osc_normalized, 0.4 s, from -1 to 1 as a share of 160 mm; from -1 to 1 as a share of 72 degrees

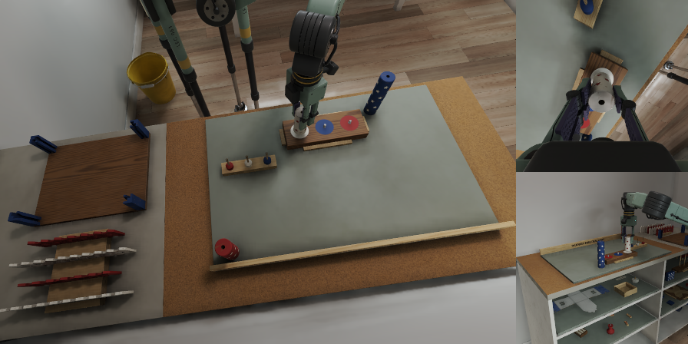R 632 16 113, 0 0 -100, -100 0 0, 36. Base. Camera 935 -267 682, -37 15 -92, 54 84 -8

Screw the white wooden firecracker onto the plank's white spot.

[0.000, 0.000, -0.031, 0.000, 0.000, -0.094, 0.53, 0.000, 0.000, 0.000]
